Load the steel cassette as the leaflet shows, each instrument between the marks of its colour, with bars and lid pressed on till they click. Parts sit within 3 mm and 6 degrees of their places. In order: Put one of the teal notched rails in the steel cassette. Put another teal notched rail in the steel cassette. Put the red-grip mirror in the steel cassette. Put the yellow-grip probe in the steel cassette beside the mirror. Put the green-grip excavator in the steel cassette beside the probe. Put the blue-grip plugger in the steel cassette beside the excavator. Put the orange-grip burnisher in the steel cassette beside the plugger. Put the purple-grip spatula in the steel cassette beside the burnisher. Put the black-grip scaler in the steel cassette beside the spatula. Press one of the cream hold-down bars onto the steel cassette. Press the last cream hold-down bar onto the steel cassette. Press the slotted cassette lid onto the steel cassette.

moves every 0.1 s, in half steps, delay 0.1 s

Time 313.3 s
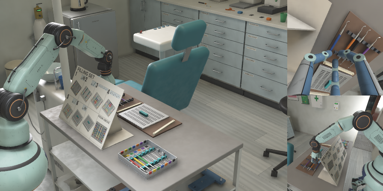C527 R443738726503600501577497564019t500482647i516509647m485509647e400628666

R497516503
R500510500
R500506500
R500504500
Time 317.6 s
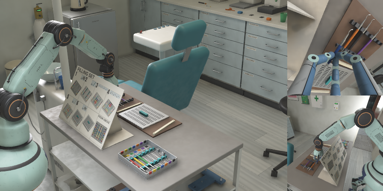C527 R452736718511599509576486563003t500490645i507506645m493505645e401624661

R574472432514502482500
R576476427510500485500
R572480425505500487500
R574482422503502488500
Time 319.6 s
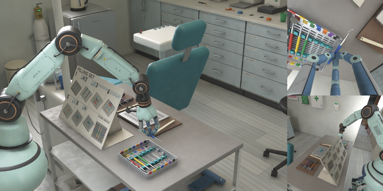C527 R499732620512599504577488563002t500490645i507506645m493505645e422618615

R485524412494500515500t500504499
R486528426495500513500
R492528454494500509500t500503499i497497498m502497498
R497524480t500502499i499498499m501498499
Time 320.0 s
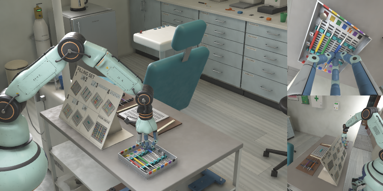C527 R496738601501600501578498563002t500490646i507505646m493505645e426622607

R498518493
R500510500
R500506500t500498501i503502501m497502501
R500504500
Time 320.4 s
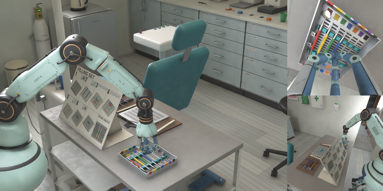C527 R495741600501600499578500563001t500491645i507504645m493504645e428624606

Ri502501501
R500502500
hold
hold
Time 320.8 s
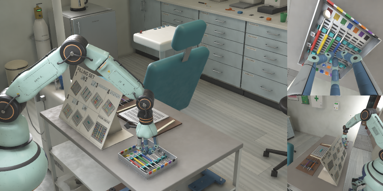C527 R495742600501600499578500563006t500489646i510506646m490506646e428625606

hold
R500488500t500494500i504503500m496502500
R500476500
R500472500i504502500
R502480501501500503500
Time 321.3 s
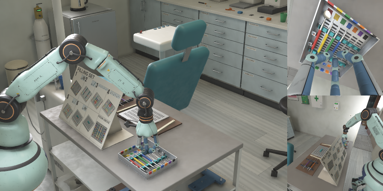C527 R495739600501600499578500563013t500485646i512507646m488507646e427623606

R502496501
R500510500
R500512500
R500508500
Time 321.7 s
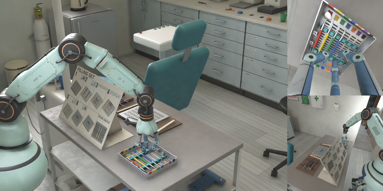C527 R495738600500600500578500563017t500483646i514508646m486508646e427623606

R500504500
R500502500
R500502500
hold
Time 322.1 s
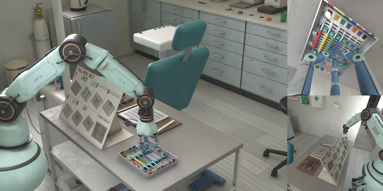C527 R496739600500600500578500563017t500483646i514508646m486508646e427624606

hold
R500486504501500498500
R502474512
R510470540503500493500
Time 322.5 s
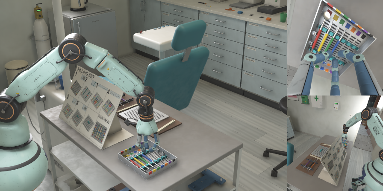C527 R496737601501600500578499563017t500483646i514508646m486508646e427623606

R517474571504500489500
R522482591506500485500
R525488600507498483500
R524490602507500483500
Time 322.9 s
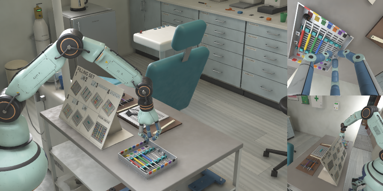C527 R500732617510599503577490563017t500483646i514508646m486508646e424620612

R524490602507500481500
R521492601507500483500
R515492603507500483500
R507494602508500486500
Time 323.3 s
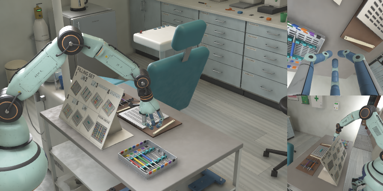C527 R505730639522597508575478562017t500483646i514508646m486508646e422619621

R498494603507500488500
R488496603508498490500
R477496601507498492500
R466498598507500494500
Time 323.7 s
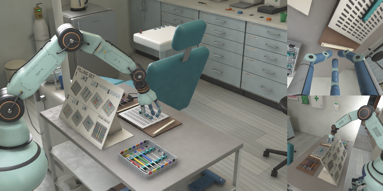C527 R504729662530595513573469561017t500483646i514508646m486508646e419619630

R456498595508498497500
R448500589507498498500
R440502586506498500500
R437502583507498505500
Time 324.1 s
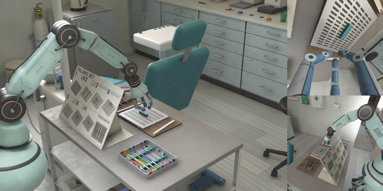C527 R493729683532593517571464560017t500483646i514508646m486508646e414618638

R432504581
R432506581504500506500
R432506579503500508500
R434508579499498508500
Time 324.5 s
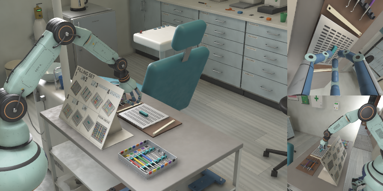C527 R478730701528594521572465559017t500483646i514508646m486508646e408617646

R434508579496498509500
R434510579496498511500
R434514579492500514500
R435516578490500515500
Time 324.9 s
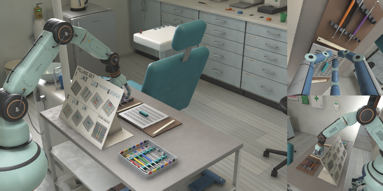C527 R463732718521596518574473561017t500483646i514508646m486508646e403620655

R436518580487500516500
R446522567488500515500
R455526553491500512500
R475524531495500507500
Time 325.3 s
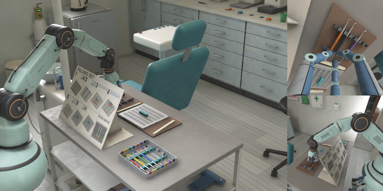C527 R450736733510599508577487563017t500483646i514508646m486508646e400629666

R490522513
R496518505
R499512502
hold
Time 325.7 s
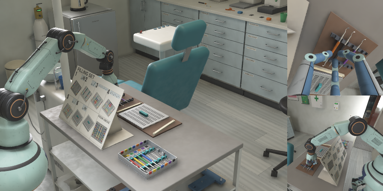C527 R447741737508599507577489563017t500483646i514508646m486508646e400635671

R501502498
R501502498
hold
hold
R500512500
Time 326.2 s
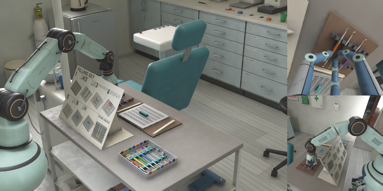C527 R448741736508599507577489563017t500483646i514508646m486508646e401635671

R500524500499500502500
R501526498
R501520498
R498512499
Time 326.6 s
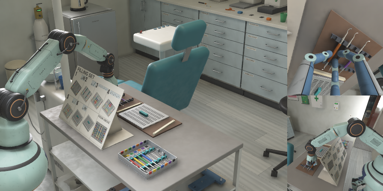C527 R448745736508600506577490563017t500483646i514508646m486508646e401637672

R498508499
R500506500
hold
hold
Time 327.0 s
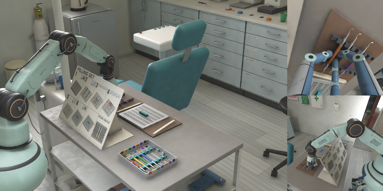C527 R448747736508600506577490563017t500483646i514508646m486508646e402638672

R500502500t500504500i496498500m504498500
hold
Rt500504500i496498500
Rt500501499i497499498m502499498
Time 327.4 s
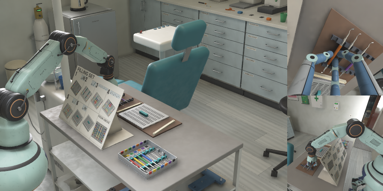C527 R448748736508599507577490563012t500486647i512507647m489507647e402638672

Rt500504497i494496496m505496496
Rt500507496i491494494m509494494
R500498500m507495496
R500490500t500507497
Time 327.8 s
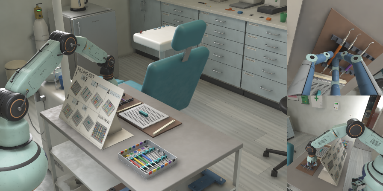C527 R448748736508599507577490563004t500486646i507506644m493505643e402638672

R500480500
R500476500t500505498i497497498m503497498
R500478500t500503499i499498500m501498500
R500486500
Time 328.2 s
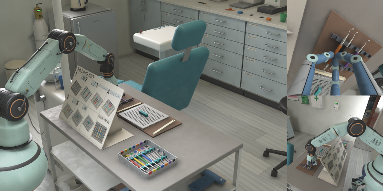C527 R448744736508599507577490563003t500488645i506505644m493505644e401637671

R500492500
R500496500t500503499m502498499
R500496500t500503499i497497498
Rm503497498
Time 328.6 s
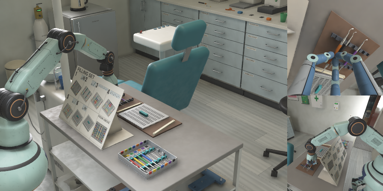C527 R448742736508599507577490563003t500489645i507505645m493505645e401635671

Rt500503499
hold
hold
R507490492501500498500
